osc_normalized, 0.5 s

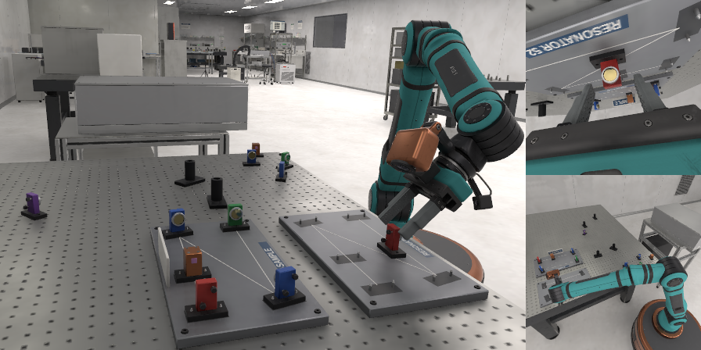R 661 615 68, 68 -18 -71, 26 97 0, 60. Base. Camera 1235 1165 354, -47 -84 -26, -88 48 3

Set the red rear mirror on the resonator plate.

[0.010, -0.003, -0.073, 0.000, 0.000, 0.000, -0.09, 0.000, 0.000, 0.000]
